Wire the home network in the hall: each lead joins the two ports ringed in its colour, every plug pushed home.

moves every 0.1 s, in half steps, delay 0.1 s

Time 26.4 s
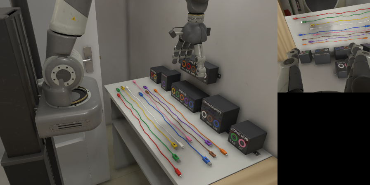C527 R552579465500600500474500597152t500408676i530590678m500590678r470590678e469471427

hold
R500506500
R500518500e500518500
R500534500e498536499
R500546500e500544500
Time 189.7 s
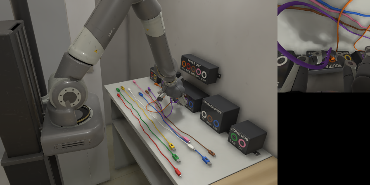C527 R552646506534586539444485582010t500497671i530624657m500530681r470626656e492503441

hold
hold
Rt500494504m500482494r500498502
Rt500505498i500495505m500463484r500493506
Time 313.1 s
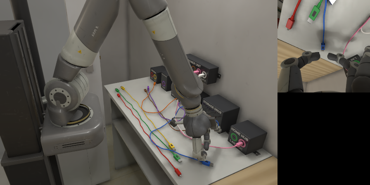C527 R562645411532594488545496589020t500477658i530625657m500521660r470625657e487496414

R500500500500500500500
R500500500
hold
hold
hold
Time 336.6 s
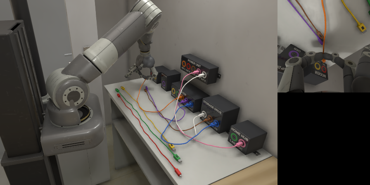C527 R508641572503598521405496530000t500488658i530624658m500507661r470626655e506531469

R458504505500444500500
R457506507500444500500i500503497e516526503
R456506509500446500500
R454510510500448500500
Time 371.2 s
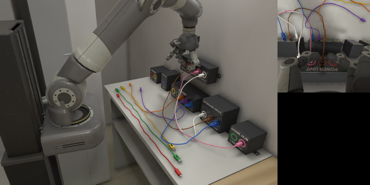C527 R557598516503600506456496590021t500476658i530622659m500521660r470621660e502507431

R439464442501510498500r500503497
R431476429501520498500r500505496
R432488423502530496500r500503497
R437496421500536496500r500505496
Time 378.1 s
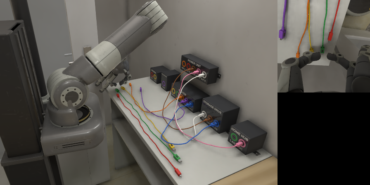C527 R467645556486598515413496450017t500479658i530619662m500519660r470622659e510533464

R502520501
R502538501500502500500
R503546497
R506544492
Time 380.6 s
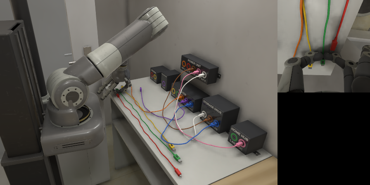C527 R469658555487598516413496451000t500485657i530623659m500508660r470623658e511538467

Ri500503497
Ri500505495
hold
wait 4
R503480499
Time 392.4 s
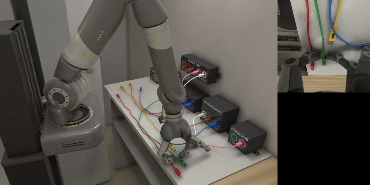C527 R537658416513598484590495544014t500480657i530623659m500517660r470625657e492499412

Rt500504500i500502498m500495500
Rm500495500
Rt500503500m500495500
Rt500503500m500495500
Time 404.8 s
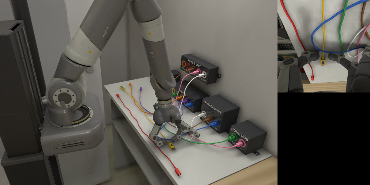C527 R532657440513598484593494536023t500476658i530625657m500522660r470625657e491499427

R501504498498502504500t500503500i500500499m500497500r500500499
Rt500505498i500499501m500492497r500498502
Rt500511495i500495504m500484492r500494505
Rt500514493i500491507m500480488r500493506
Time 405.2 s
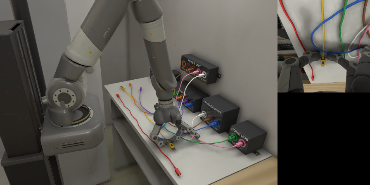C527 R532658439511598484593495535006t500482656i530624657m500512656r470622659e491500427

Rt500497502i500500499m500508504r500502498
hold
Ri500502498
hold
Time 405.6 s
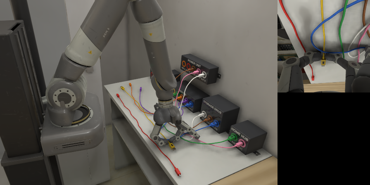C527 R532658439511598484593495535013t500481657i530625656m500517659r470624658e491500427

Rt500505501i500500501m500496501
Rt500506501m500495500
Rm500495500
Rt500504500i500499501m500495500
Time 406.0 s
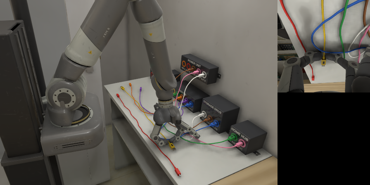C527 R532658439511598484593495535005t500485658i530626656m500514660r470624657e492500427

Rt500503500m500495500
Rt500503500m500495500
Rt500503500m500495500
Rt500504500m500494500
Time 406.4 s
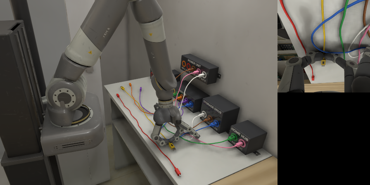C527 R532658439511598484593495535000t500488658i530625656m500510661r470624657e491500427

Rt500500499m500498499
Rt500503498i500498502m500493496r500498502
Ri500497503r500496503
Ri500501499r500502498
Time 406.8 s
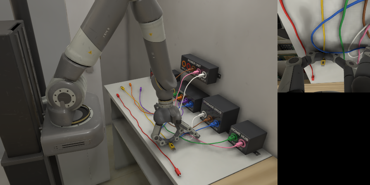C527 R532658439511598484593495535000t500488658i530625657m500509661r470622659e491500427

hold
hold
Ri500501499m500494497
hold
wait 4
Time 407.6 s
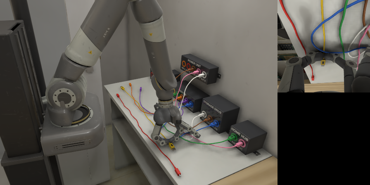C527 R532658439511598484593495535000t500488658i530626656m500509661r470626656e492500427

hold
R492486494
R483468488
R475458482500496500500
R472456479498494499500
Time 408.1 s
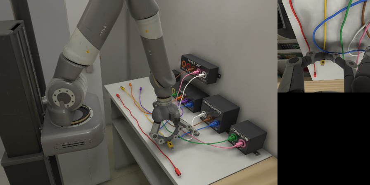C527 R529652437512598484593495537000t500488658i530626656m500509661r470626656e484495424

R472454479498492499500
R472450483497490501500
R477448487497488501500
R483446494498488499500
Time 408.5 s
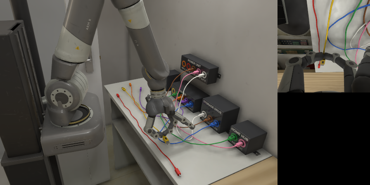C527 R523641433514598483590495544000t500488658i530626656m500509661r470626656e468489421

R489444500498490499500
R493446501499492502500
R497458501499494502500
R499472502
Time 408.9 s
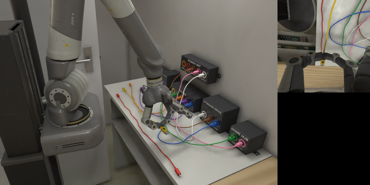C527 R521629433515597483586495550000t500488658i530626656m500509661r470626656e453485421

R499484502
R500492500
R500496500
hold
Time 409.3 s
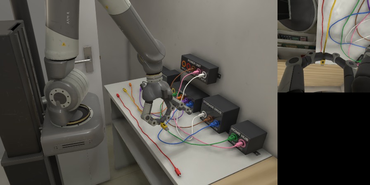C527 R521627434515597483586495550000t500488658i530626656m500509661r470626656e450485421

hold
hold
R512492517500496500500
R525484538500488500500
R536476556498472499500
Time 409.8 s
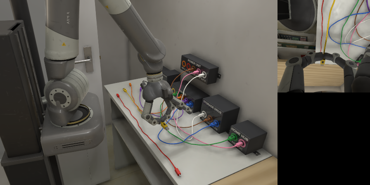C527 R523625436515597484585495552000t500488658i530626656m500509661r470626656e451485422

R540472566498458499500
R535472573497450501500
R527478576498444499500
R518484576500442500500
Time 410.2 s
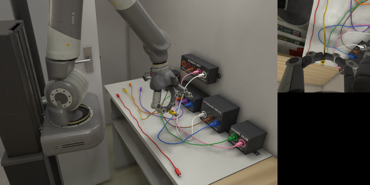C527 R531620451520597487563497577000t500488658i530626656m500509661r470626656e455486423

R510488575500442500500
R503492571498444499500
R498494573499444497500
R495496574499444497500
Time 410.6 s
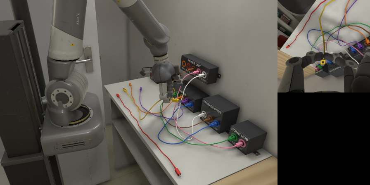C527 R533617468524597496523498597000t500488658i530626656m500509661r470626656e457486424

R492498575498442499500
R492500580500442500500e532506501
R492500586501446498500e540508503
R490502590501452498500
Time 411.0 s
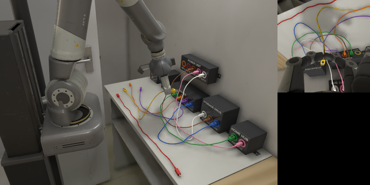C527 R531617486525597506479500598000t500488658i530626656m500509661r470626656e464488425

R484508594501462498500
R481512595501478498500
R480516594
R476518592
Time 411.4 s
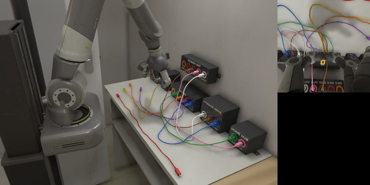C527 R527619507524597511456501590000t500488658i530626656m500509661r470626656e475492432

R477522590
R479532585
R487546577
R502566554
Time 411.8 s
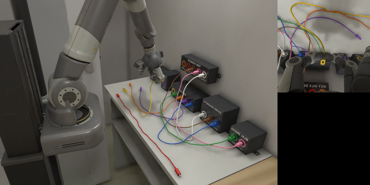C527 R523625527524597511457501590000t500488658i530626656m500509661r470626656e484500446

R514582526
R525580507
R530568501
R528548497
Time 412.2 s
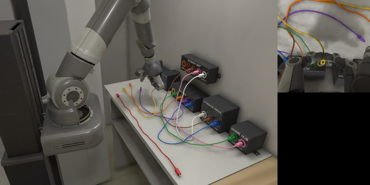C527 R526642533524597511457501590000t500488658i530626656m500509661r470626656e493509456

R524528495
R515514496
R508508497
hold
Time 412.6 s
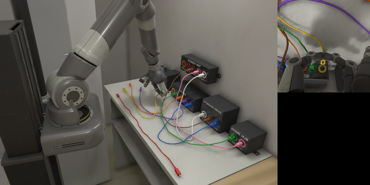C527 R531648532524597511457500590000t500488658i530626656m500509661r470626656e495512457

hold
hold
hold
R516500507504496502500
R531500514506492505500
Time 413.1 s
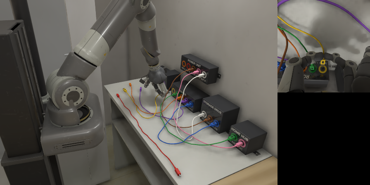C527 R531648533524596512456500590000t500488658i530626656m500509661r470626656e496512457

R532500512506494505500
R525500509
R516498507
R510500507
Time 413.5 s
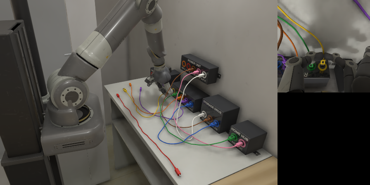C527 R537648535521596516453496588000t500488658i530626656m500509661r470626656e501515455

R511502505
R511500505500498500500
R511498505500496500500
R513498506
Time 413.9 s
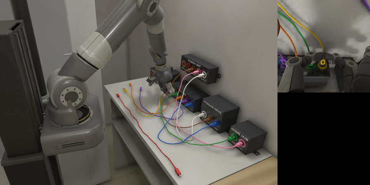C527 R539648537520597516452496588000t500488658i530626656m500509661r470626656e502517455

hold
R507500503
hold
hold
R512500503
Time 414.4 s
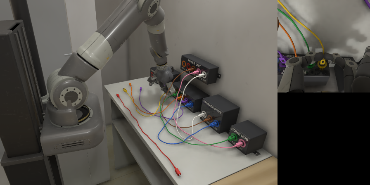C527 R540648537520597516452496588000t500488658i530626656m500509661r470626656e502517455

R515498505
R519498506
R521498507
R523500508
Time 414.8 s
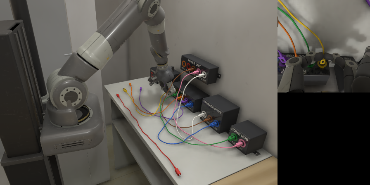C527 R541648538520597516452496588000t500488658i530626656m500509661r470626656e503518455

R523500508
R521500507503498499500
hold
hold
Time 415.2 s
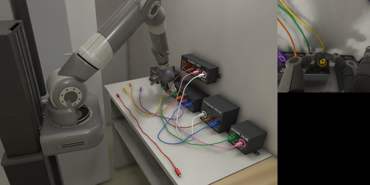C527 R541648538520597516452496588000t500488658i530626656m500509660r470626656e503518456

R522502505
R524502504
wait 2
R513502499t500492500i500499501m500509500r500499501
R502502495t500489500m500512499
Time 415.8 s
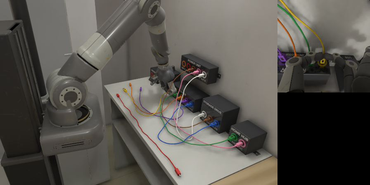C527 R542648538521597516452496588000t500488658i530626656m500510660r470626656e503518455

R500504496t500488500m500513499
Rt500490500i500499501m500505500
Rt500493501m500499501
hold
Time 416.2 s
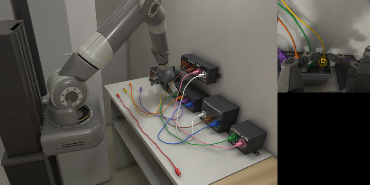C527 R542648538521596516452496587020t500478656i530625657m500521659r470625657e503517455

R500500496t500499502m500500499
R492488494t500500502m500499500e500494485
R478472495t500501502
R456462509500494500500t500502501
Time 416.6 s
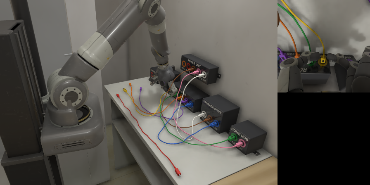C527 R540646537521596517451495587019t500477658i530625657m500519660r470625657e502515453

R437464528499486502500t500502500
R428478547499466502500
R428490557497448501500
R430498558497436503500
